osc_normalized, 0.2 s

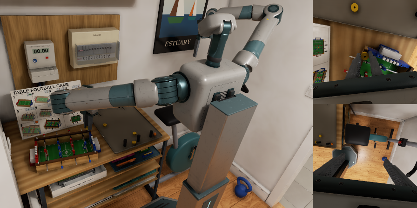R 462 -387 1376, 0 0 -100, 0 -100 0, 128. L 559 383 935, 0 0 -100, -94 -34 0, 25. Base. Camera -569 806 1903, 65 -54 -53, -57 -81 14

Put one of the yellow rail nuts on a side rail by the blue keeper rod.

[-0.002, 0.001, 0.001, 0.000, 0.000, 0.000, -1.00, 0.000, 0.002, -0.029, 0.000, 0.000, 0.000, 1.00, 0.000, 0.000, 0.000]
